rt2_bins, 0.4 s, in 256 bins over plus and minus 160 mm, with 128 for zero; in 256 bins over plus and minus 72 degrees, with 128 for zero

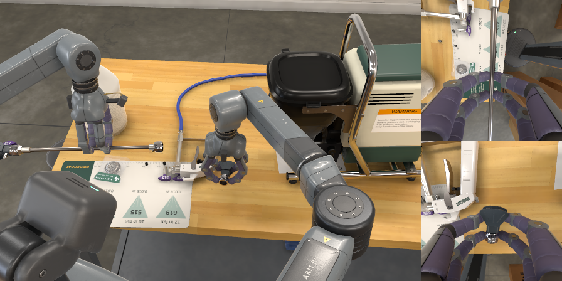R 675 31 73, 1 2 -100, 31 -95 -2, 21, tips 22 -18 175, 22 22 175, -22 22 175, -22 -22 175. L 517 325 229, -17 -7 -98, -90 -40 18, 3, tips 22 11 175, 22 -11 175, -22 -12 175, -22 11 175. Camera -63 -275 1090, 61 29 -74, 40 -91 -2

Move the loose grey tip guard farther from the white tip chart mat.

0 143 130 128 130 126 70 245 128 128 128 128 128 128 128 128 128 128 128 128 128 128 128 128 128 128 255 128 128 128 128 128 128 128 128 128 128 128 128
